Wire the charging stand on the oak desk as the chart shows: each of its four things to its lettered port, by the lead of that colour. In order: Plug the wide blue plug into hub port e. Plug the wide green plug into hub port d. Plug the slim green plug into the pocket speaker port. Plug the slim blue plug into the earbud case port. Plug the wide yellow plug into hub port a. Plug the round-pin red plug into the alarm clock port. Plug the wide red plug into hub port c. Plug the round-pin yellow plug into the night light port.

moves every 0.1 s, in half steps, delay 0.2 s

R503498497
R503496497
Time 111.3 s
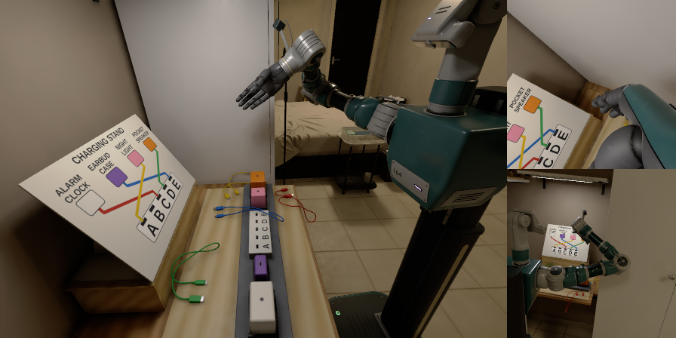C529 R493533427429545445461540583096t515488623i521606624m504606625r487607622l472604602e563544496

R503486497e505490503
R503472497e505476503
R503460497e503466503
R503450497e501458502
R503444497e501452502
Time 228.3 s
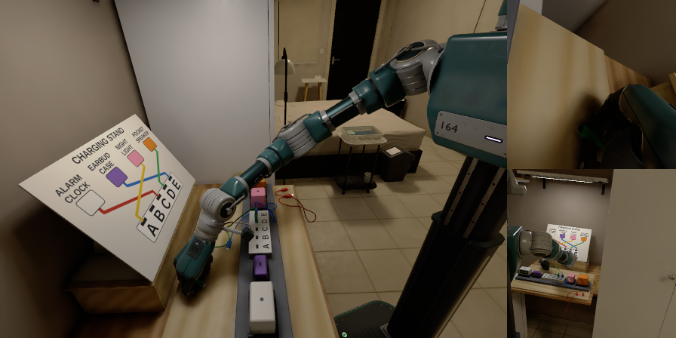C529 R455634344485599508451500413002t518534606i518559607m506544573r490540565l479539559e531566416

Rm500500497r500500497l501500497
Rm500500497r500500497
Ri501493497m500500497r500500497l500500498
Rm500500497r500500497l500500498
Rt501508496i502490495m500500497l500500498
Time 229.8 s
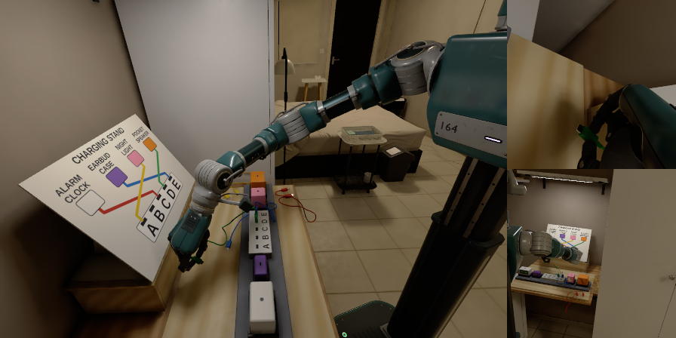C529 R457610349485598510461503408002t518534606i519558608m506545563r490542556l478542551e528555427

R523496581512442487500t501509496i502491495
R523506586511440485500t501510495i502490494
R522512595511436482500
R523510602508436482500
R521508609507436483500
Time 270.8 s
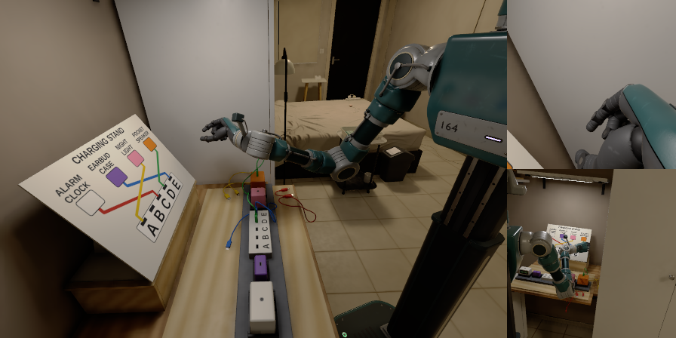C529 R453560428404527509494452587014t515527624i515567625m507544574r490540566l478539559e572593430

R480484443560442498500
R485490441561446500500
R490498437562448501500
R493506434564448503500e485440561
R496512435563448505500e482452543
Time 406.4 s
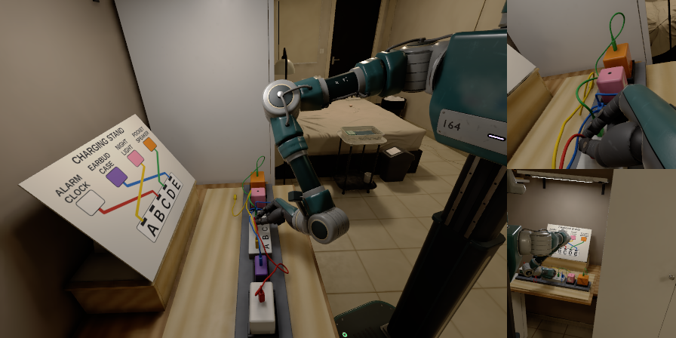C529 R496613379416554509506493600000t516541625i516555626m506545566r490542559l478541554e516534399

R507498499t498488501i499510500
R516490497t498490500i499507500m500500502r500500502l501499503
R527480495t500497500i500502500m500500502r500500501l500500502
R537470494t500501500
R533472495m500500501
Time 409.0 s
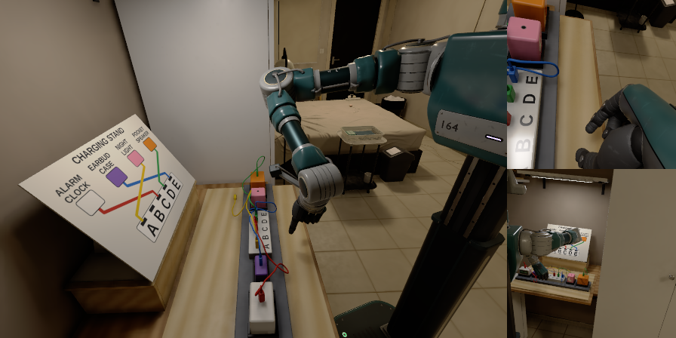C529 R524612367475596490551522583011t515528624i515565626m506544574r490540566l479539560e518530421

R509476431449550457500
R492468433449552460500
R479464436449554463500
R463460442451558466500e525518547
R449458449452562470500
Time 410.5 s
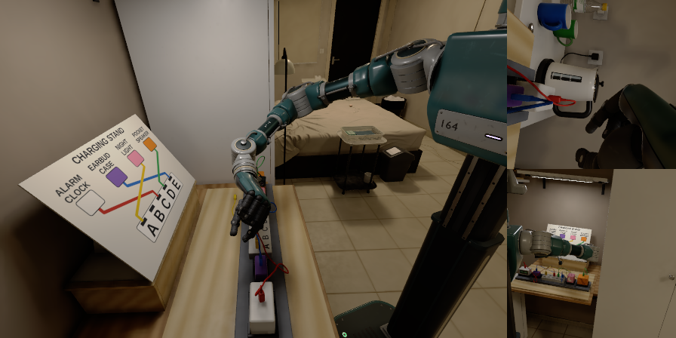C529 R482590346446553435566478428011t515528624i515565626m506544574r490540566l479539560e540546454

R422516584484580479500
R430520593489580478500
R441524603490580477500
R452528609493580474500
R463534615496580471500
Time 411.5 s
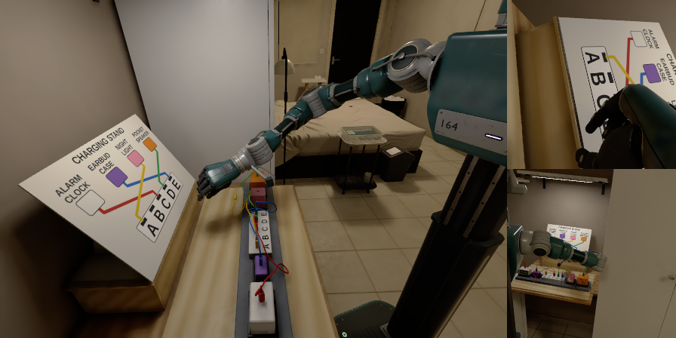C529 R456602400441578518435466432011t515528624i515565626m506544574r490540566l479539560e556549466

R533538613504570456500
R540540606504564456500
R545542591503556458500
R545546572502546463500
R537552542501528477500
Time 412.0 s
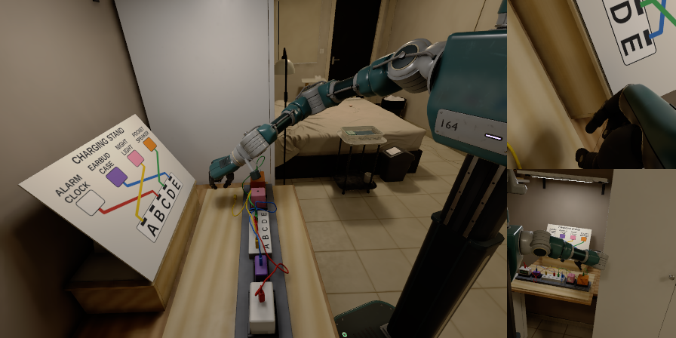C529 R465613429490591540402498480011t515528624i515565626m506544574r490540566l479539560e555547467

R526554517502512490500
R514538504
R506514500502502499500
hold
hold
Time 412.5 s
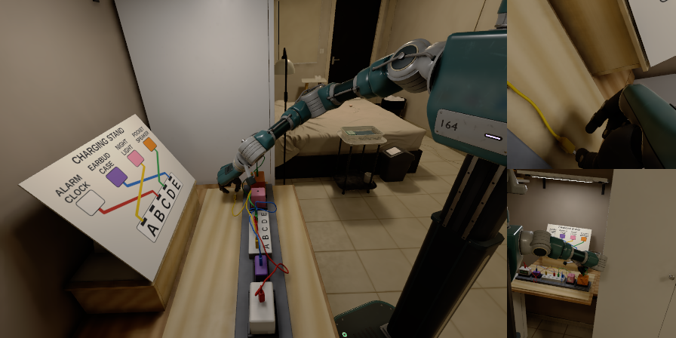C529 R471623434505591541401508493011t515528624i515565626m506544574r490540566l479539560e555550465

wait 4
R503496500
hold
hold
hold
R507504496
R512508495
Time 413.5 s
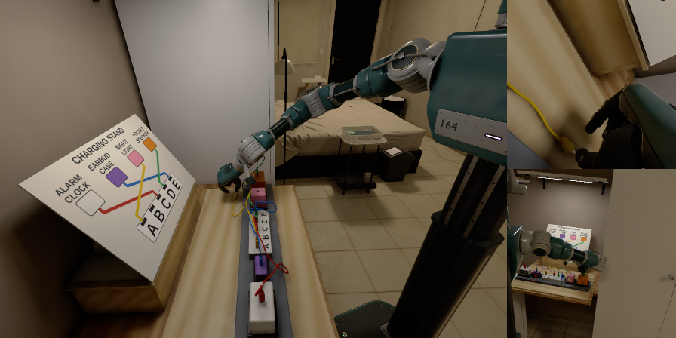C529 R471623434505591541401509493011t515528624i515565626m506544574r490540566l479539560e555550465

R513512494
R513512494
R510520496
R506524498
R503522500
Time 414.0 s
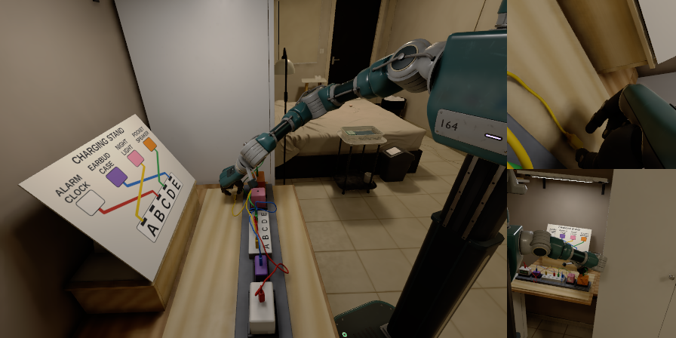C529 R473626434505591541401509493011t515528624i515565626m506544574r490540566l479539560e556551465

R502514499e495502497
hold
hold
R504500499
hold
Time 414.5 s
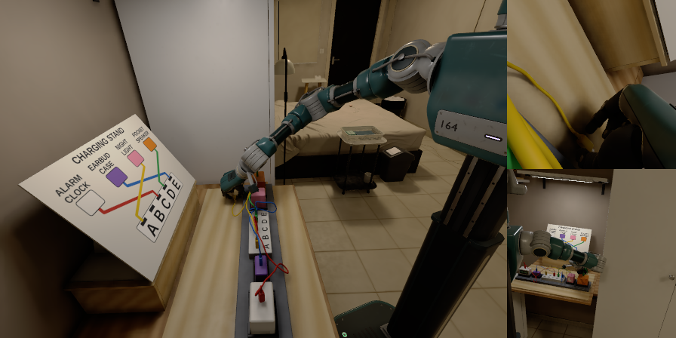C529 R473629434505591541401508493011t515528624i515564625m506544574r490540566l479539560e555552464

hold
R504502499i499501500
R504504499
hold
R503504500
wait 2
Rt500503500i500498500
Rt500505500i500496500
R504504499t500505500
Rt500505500i501495500
Rt500505500i501494500
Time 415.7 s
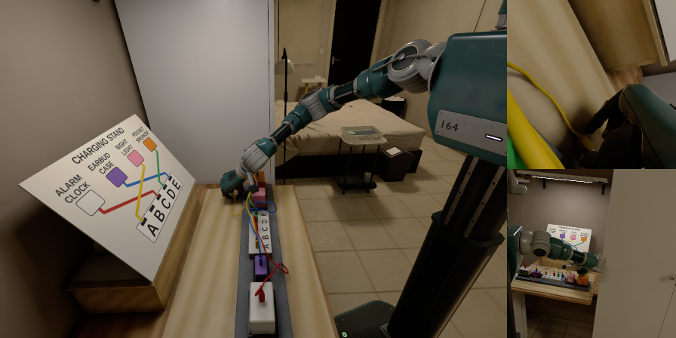C529 R473629434505591541401508493007t515532625i515563625m507544574r490540566l479539560e555552464

Rt500505500i501494500
Rt500505500i501492500
Rt500500499
Rt501505498i502491497r500500499l500500499
Rt501510496i502488495m500500498r500500497l500500498
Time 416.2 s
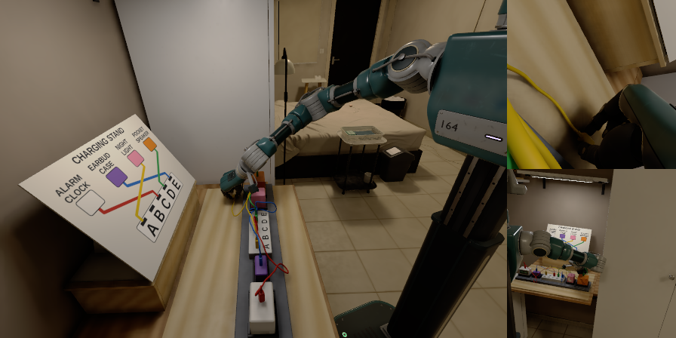C529 R473629433504591541401508493001t515537625i515561627m506544574r490540566l479539560e555552464

Rt502514496i503484494m500500497l501500497
Rt501512496m500500497r500500497
Rm500500497r500500497l501501497
Rm500500497
Rt501510497m500500497r500500497l500500498
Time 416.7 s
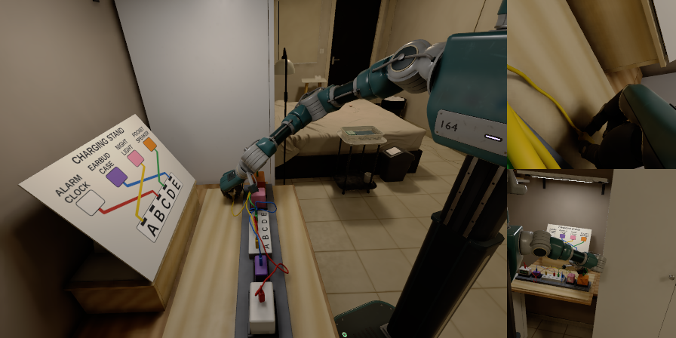C529 R472629433504591541401508493000t515539624i515561627m507544571r491540563l479539557e555552464

Rt501511497i503483494m500500497r500500497l500500498
R506506500t501512496i503482493m500500497l500500498
R504506502m500500497r499501497l500501498
Rm500500497l500501498
hold
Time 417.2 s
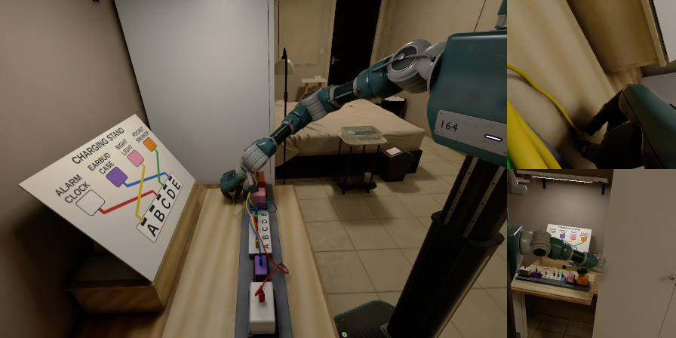C529 R472629433504591541401508493000t515538624i515560626m507544566r491540559l479540553e555552464

hold
Rt502513495m500501499r500501499l500501499
hold
hold
R504504502r500502499
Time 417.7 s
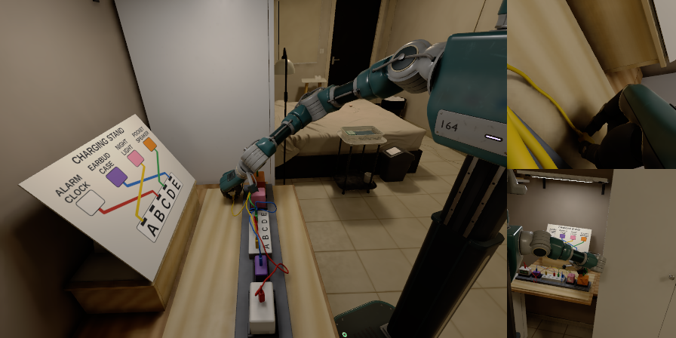C529 R472629434504591541401508493000t515538624i515560626m507545563r490541556l478542551e555552464

R503502500
R503500500
R503496500
R500492500
R496486498t501511496i502486495
R490478498t501507498i502490497
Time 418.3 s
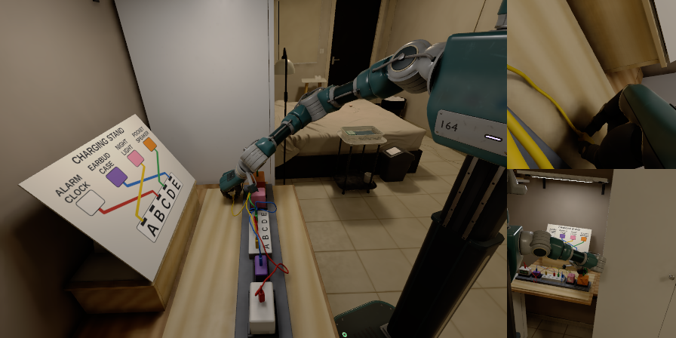C529 R472629434505591541401509493000t515538624i516559626m507546563r490543556l478542551e555552464

R490474498t501506499i501492498m500499500r500500501l500500501
R493480498t501507498m500499501r500499501
Rr500499502l501499501
Rm500500501l501499501
hold
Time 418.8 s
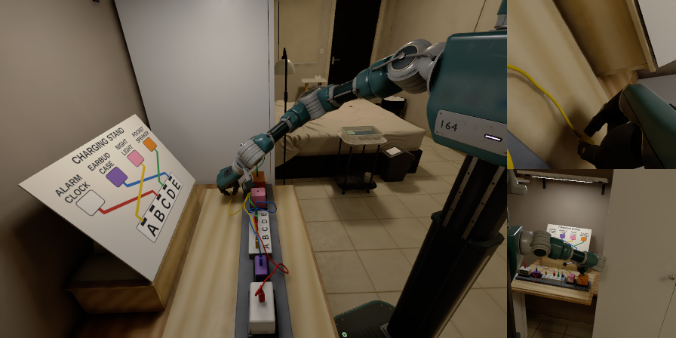C529 R470625434505591541401509493000t515537625i516559626m507545564r490543557l478542551e554551464

R502496499i502491497m500500501
R496480498t501508498i502490497
R489460496497502503500r500500499
R480446483488502513500m500500499
R475446469477504525500
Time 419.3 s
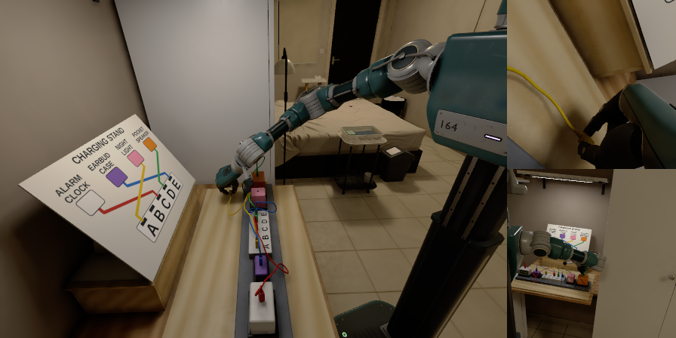C529 R468621433505591540401508494000t515537625i516559626m507545565r490542558l479541552e554550465

R473450457464506535500
R473454452455508540500
R479460452449510539500t501510497i501490497r499501499l500501499
R484466455450512536500t501512496i501488496
R490468461450514531500t502513495i502487495m500500499
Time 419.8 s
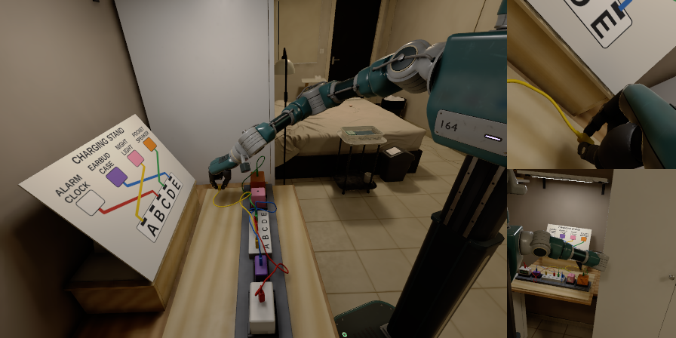C529 R461610422479597510402479502000t515537625i516559626m507545564r490542557l478541552e558548468

R495470464452516527500t502515495i503485495
R503472470452520524500t502513496i502487496e527522503
R513474472452526521500t501508497i501491497e530528500
R526474478451532520500t501509497i501489496e538538498
R537474481452536518500
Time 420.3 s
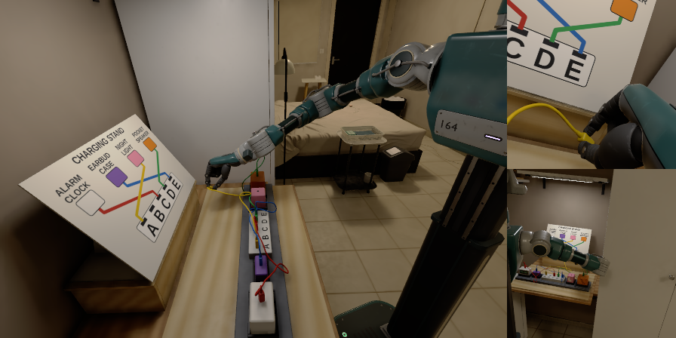C529 R459602412456586476412463530000t515537624i516559626m507545563r489543556l478542551e565553469

R549476486452542515500t502512496i502489496
R559476491455546513500t502513496i502487496
R568480496460552512500t502515495i502485495
R575484501462554512500t502516494i502484494e560570463
R583488504467558511500t502518494i503482493e563572453
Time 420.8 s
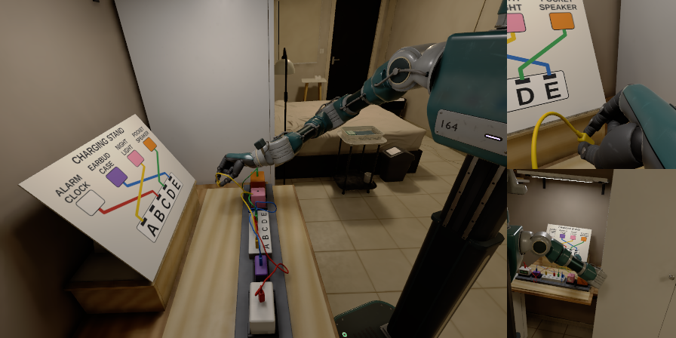C529 R470595409434566465436473572000t515537624i516559626m507545563r489543556l478542551e578568466

R590490506470558511500e562572443
R593496506472558511500e561572433
R592502507478558511500e558564430
R585510505482554510500e551554431
R572520503485544510500e557548429
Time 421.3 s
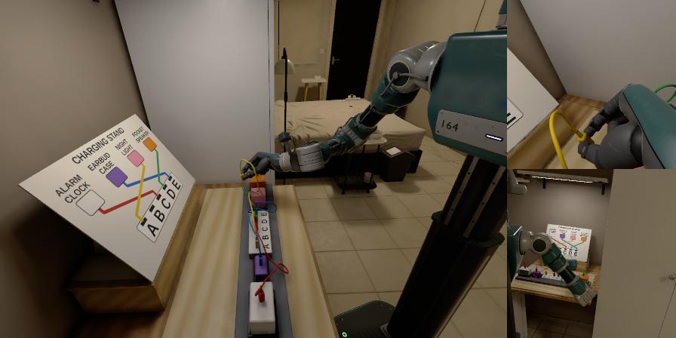C529 R491592412415552488481492598000t515537624i516559626m507545563r489543556l478542551e594585451

R545534500491528508500e556538437
R521544500497514503500
R506532498t502515495i503484495
Rt502509497i502490497r500500499l500500499
Rt501508497i501491497
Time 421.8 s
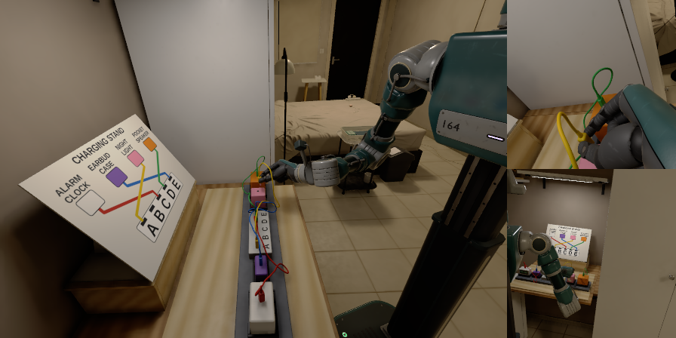C529 R501600414412546504504499600000t515537624i516559626m507545563r489543556l478542551e604593439

hold
Rr500500501l501500501
hold
R500500497
hold
hold
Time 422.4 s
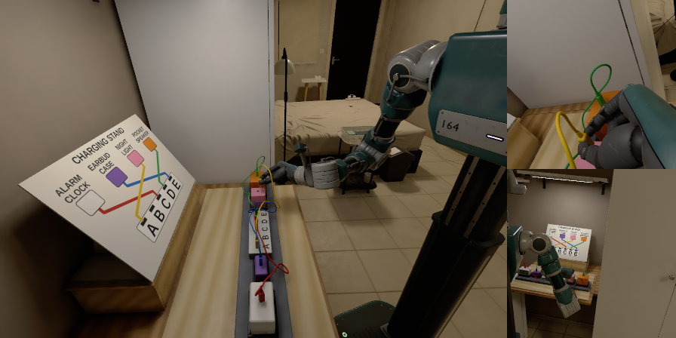C529 R501600413412547504503499600000t515537624i516559626m507545563r490543557l478542551e604593439

hold
R497508497497500505500
R492516497494500511500
R493518498
R496510498
R500506497
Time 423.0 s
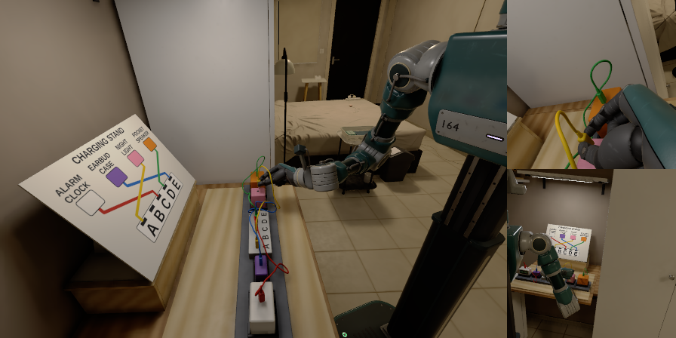C529 R500602413410543502503502600000t515537624i516559626m507545563r490543557l478542552e605593438

R500504497
R502506499
R502504499
hold
R503502497
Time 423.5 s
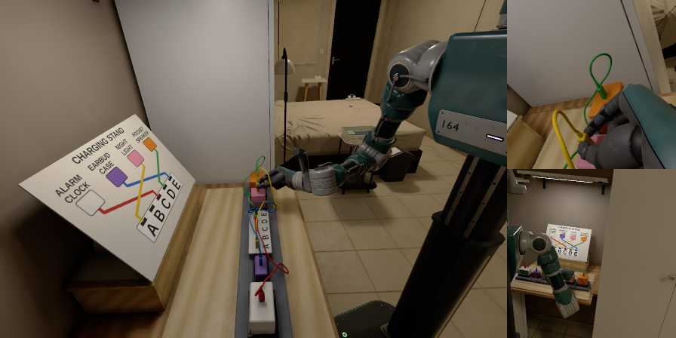C529 R499604413410543502503502600000t515537624i516559626m507545563r490543557l478542552e605593438

Rt501511497i502489497
Rt501512496i502488496r500500499
Rt501514495i502486495l500500499
Rt502518493i503481492
Rt503529487i505471486m500500501r500500501l500499500
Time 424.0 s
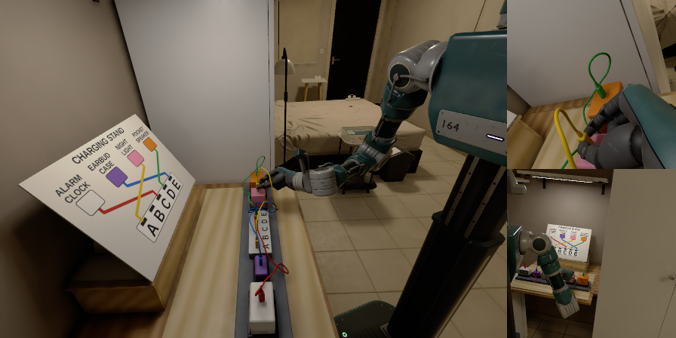C529 R499604413410543502503502600000t516537624i516559626m507545563r490543557l478542552e605593438

Rt504535482i507465481r500501500l500500501
R500504497
R500506497t503528487i505471486m500501499l500501499
R500508497r500500499
R500510497t504531484i506468483
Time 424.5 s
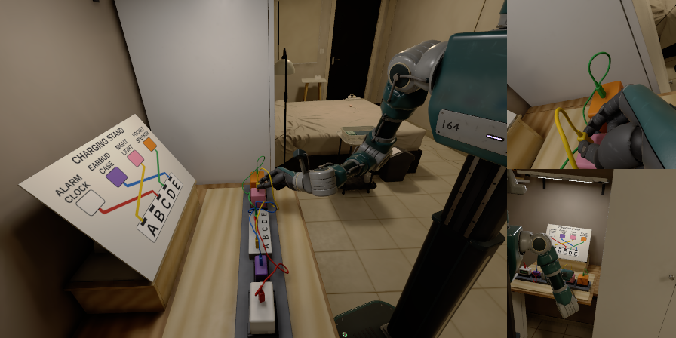C529 R499604413410543502503502600000t516538624i516558626m507545564r490543556l478542552e605593438

R499512496t504534482i507465481
R499514496
hold
hold
hold
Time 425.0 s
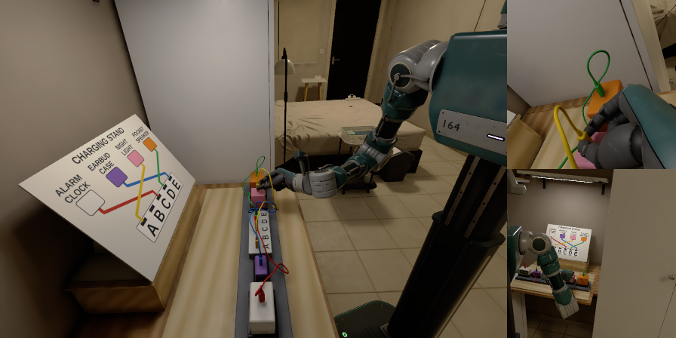C529 R499605413409542503504502600000t517539624i516559626m507545563r490543556l478542550e605593437

R499512496t503535481i507463479
R499514496
R499516496
R496518495
R496520495
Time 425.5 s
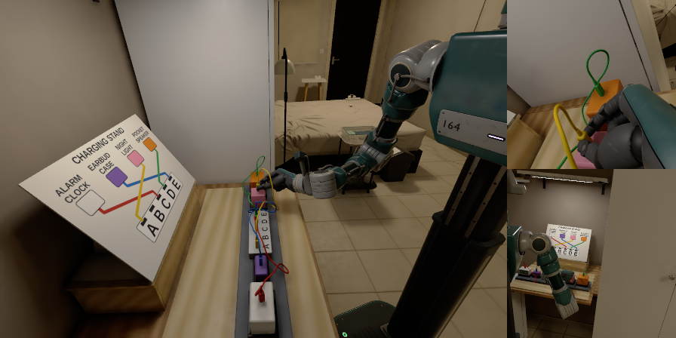C529 R500606413409542503504502600000t517539624i516559626m507545563r490543556l478542550e605593437

R496518495
hold
hold
hold
R500508497t501519492i503479491
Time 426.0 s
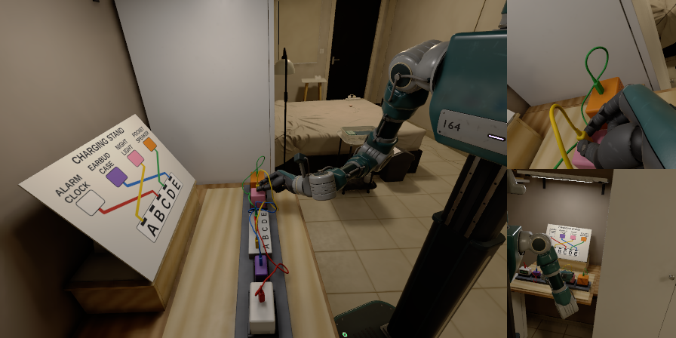C529 R499607413409541502504502600000t517539624i516559626m507545563r490543556l478542550e605594437

R500504497t500501500i500499500
R500502497t500499500i500501500
R500500497t500499500i501502500
R509494498t499499499i500501499e502494509
R519486497t500498500i500502500
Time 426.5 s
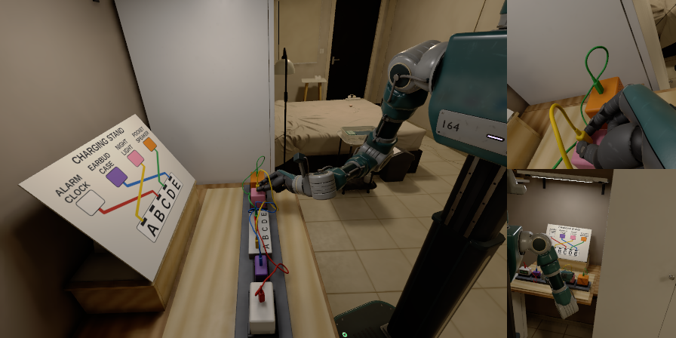C529 R499607413410543502503502600002t517536624i516561626m507545563r490543556l478542550e606594437

R531476499t499493500i499505500m500498503r500498504l500500502
R536470498i499504500m500499504r500499504l501498505
R527478497t498496500i499501499m499499507r500498507l501497506
R511490498r500500504l501499503
Ri500499500r500500503l500500502
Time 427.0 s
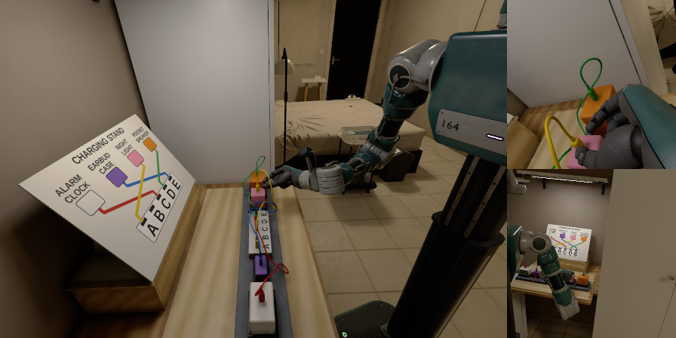C529 R505602413410543502503502600010t516530624i515566626m507544567r490541560l478540555e610592439

Rm500500502r500500502l500500502
Ri500499500m500500502r500500502
Rm500500502r500500502
R513492502501500502500t500494500i500505500m500500502r500500502l501500501
R533476513504502505500t500489500i500510500m500500502r500499501e521486521
R551456522509508511500m500500502r500499501l501500501e532482525
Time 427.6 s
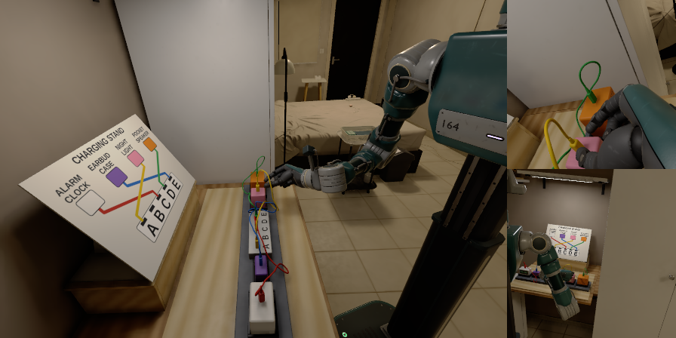C529 R506602413410543502503502600010t515530624i515565625m506543572r490541565l478540558e610592439

R558440521520514520500e547492499
R553426518524522524500m500500501l500499501e549506468
R540416512521528527500e538520440
R515418508507530517500e511532421
R483432505489526502500e465544411
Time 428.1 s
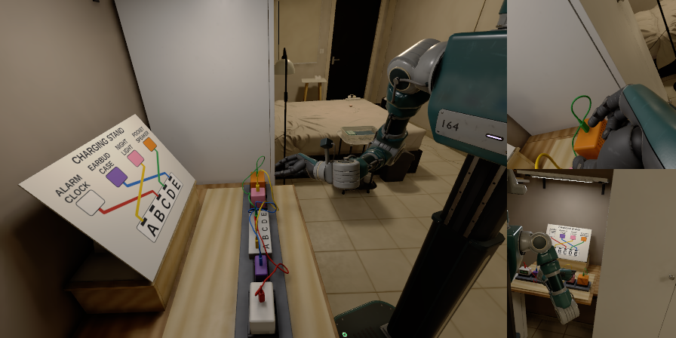C529 R518588418406529517515490598025t515519624i515575625m506543574r490540566l479539559e620591436

R463448500478520490500e424540426
R459466499475514487500e411530445
R470480497482508489500e433516463
R487490498
hold
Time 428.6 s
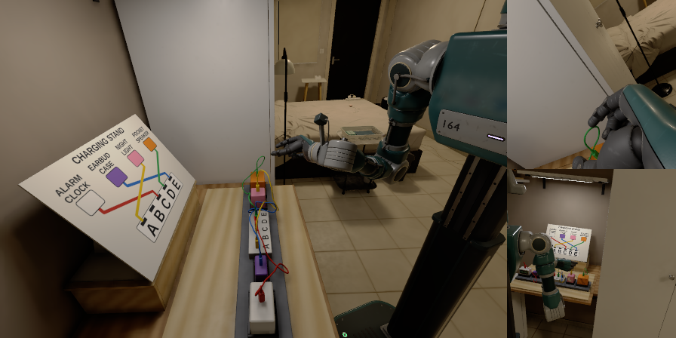C529 R513574420411534531533501594025t515519624i515575625m506543574r490540566l479539560e606600419

R504498499500500500500
hold
hold
hold
hold
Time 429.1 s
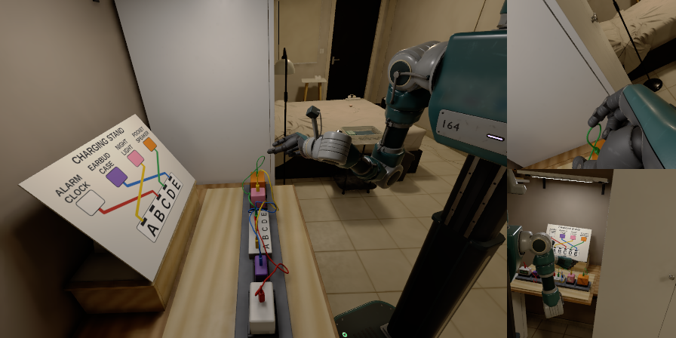C529 R512573420412536531534502594025t515519624i515575625m506543574r490540566l479539560e605600419

hold
hold
hold
hold
hold
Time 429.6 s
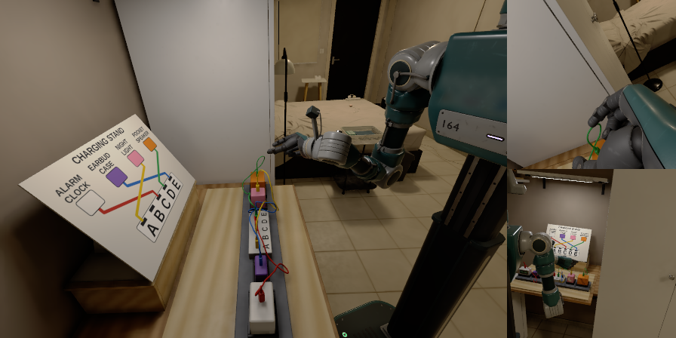C529 R512573420412536531534502594025t515519624i515575625m506543574r490540566l479539560e605600419

hold
